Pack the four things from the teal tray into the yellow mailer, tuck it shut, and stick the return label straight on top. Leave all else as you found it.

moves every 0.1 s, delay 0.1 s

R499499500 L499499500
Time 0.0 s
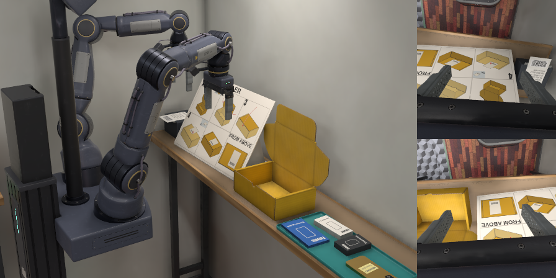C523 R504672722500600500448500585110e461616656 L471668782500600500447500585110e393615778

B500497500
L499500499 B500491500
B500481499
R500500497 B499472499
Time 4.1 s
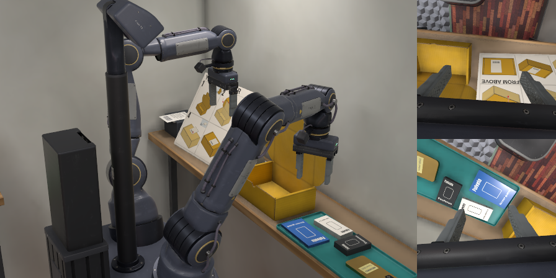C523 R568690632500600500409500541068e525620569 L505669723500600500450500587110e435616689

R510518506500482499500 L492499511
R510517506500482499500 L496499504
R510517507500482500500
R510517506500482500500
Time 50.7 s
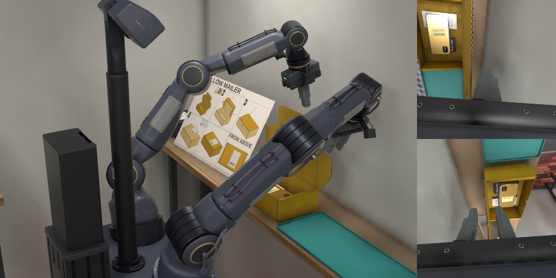C523 R585678661478589539413500451028e547637580 L571658698523597513584474548000e485631684

hold
R498500500 L499500499
R497506504 L500506498
R495512508501500500500 L501512495
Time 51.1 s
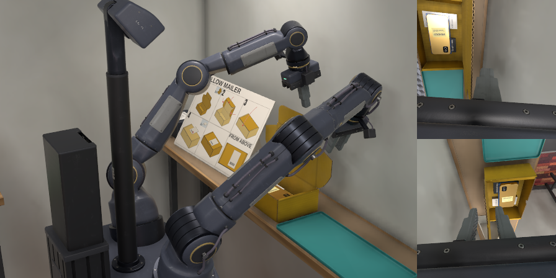C523 R585678661478589539413500451028e547637580 L571658698523597513584474548000e484630684

R494516510 L501516494
R494516508 L501516493
R495515507 L501516493
R495513506 L501514494
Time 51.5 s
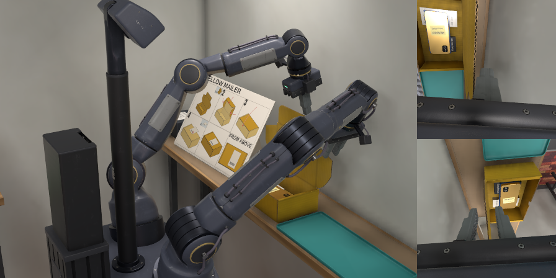C523 R583685665478589540413500450028e548638580 L572665696523597513584474548000e483629684

R496508504 L500508497
R498504502500500500472 L499502499
R499501501
R499501500
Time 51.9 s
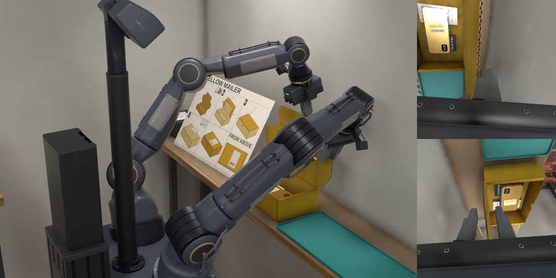C523 R582689667478589540413500451025e548638581 L572668694523597513584474548000e482629685

hold
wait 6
R498500500
hold
hold
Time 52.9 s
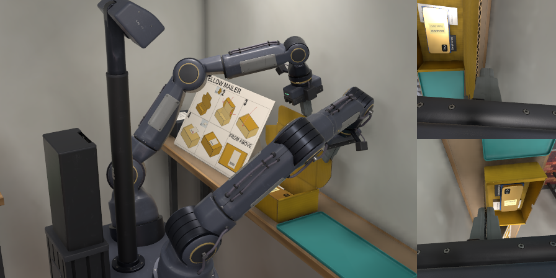C523 R582689667478589540413500451002e548638581 L572668694523597513584474548000e482629685

L491499495
L483499491
L479500489
L479503488
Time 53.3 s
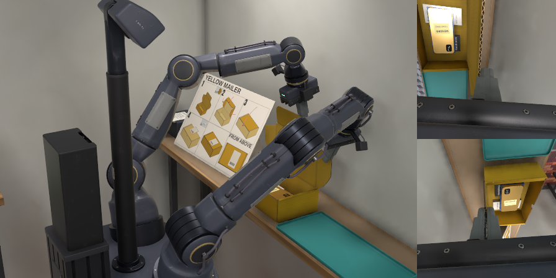C523 R582689667478589540413501450002e548638580 L567669692523596513584474548000e476625685

L479507488
L480512489
L483518492
L486522494
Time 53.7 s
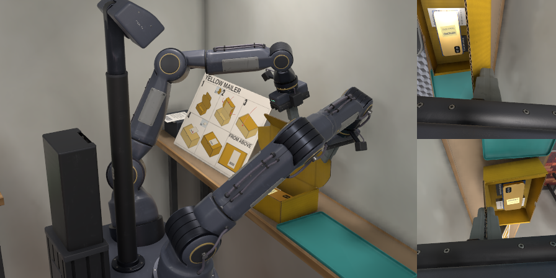C523 R582689667478589540414501449002e548638580 L560673687524596513584473548000e468621686

L490524498
L494526500
L498524503
L500520504
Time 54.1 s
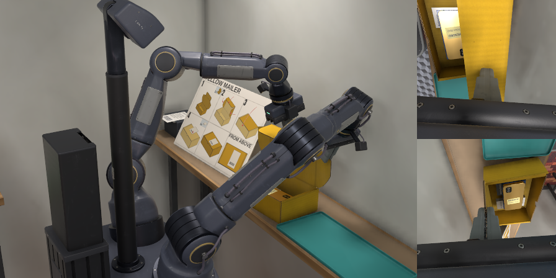C523 R582689667478589540414501450002e548638580 L558682686524596513584473548000e466621687

L497505507
L492491511
L490479518
L491475524
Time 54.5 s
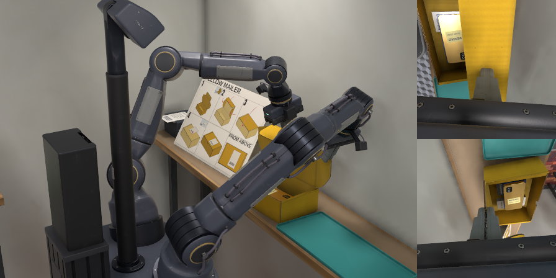C523 R582689667478589540413500450002e548638581 L556679690523596513584474548000e464621688

L493476531500500501500
L495479539500500502524
L492485544498500505500
L489494544496500507500
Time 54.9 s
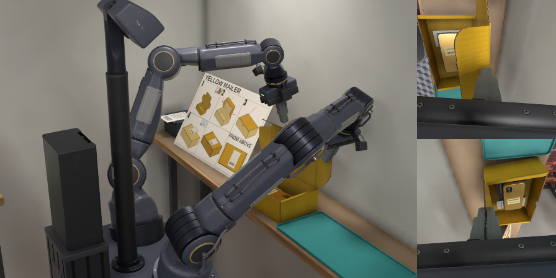C523 R582689667478589540413500451002e548638581 L554670706519597511585478548000e465622691

L486500545495500509500
L484503543494500511500
L484507540494500511500
L486511534496500509500
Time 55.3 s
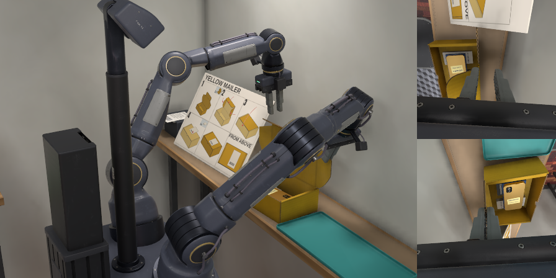C523 R582689667478589540413500451002e548638581 L548672725505600502587495549024e472629698

L489515523498500505500
L493517512
L496511505
L498503501500499500500
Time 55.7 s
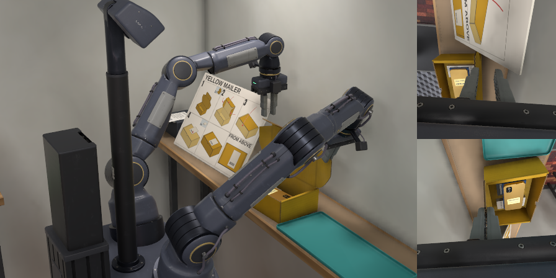C523 R582689667478589540413500451002e548638580 L545678732500600500587500549024e473632702

hold
L499499499500500500500
L499499498
R499500499500499500500 L496501496500498500500
R500500499500498500500 L493502493500496500500
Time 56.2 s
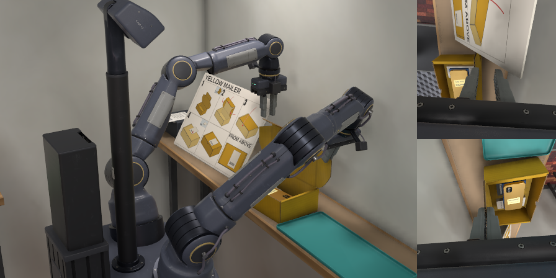C523 R582689667478589540413500450002e548638581 L545678732500600500587500550024e472631702

R500500499500498500500 L490503492500495500500
R501500499500497500500 L491502492500495500500
R501500498500497500500 L494501494
R501500498500497500500
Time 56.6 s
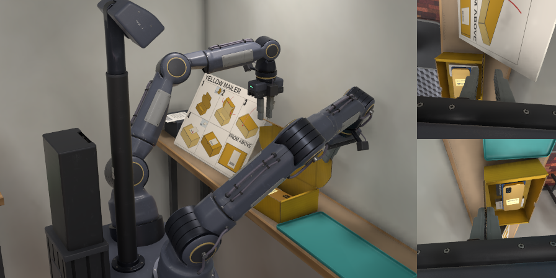C523 R583689667476589539415501447002e549639581 L541679729500600500583500556024e468628701

R501500499500497500500 L499500499
hold
R500500499
hold
